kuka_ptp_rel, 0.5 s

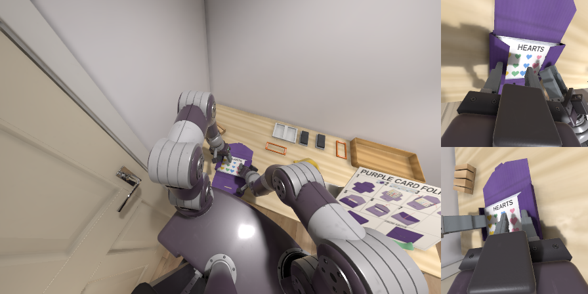R joints -48 17 80 74 2 -38 39, 360 131 823, 51 52 -68, 25 -85 -46, 29. L joints 25 2 77 84 46 26 -51, 340 239 837, 11 -30 -95, 28 -91 32, 50. Torso joints 718. Base. Camera -1 40 1580, 44 30 -84, 56 -83 0

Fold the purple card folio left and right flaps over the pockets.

R: PTP_REL {A1 -0.02, A2 0.82, A3 -0.05, A4 -0.65, A5 0.01, A6 -0.11, A7 0.00}
R: GRIP(29.6)
L: PTP_REL {A1 -0.60, A2 0.22, A3 -1.13, A4 1.04, A5 -1.66, A6 -1.16, A7 2.23}
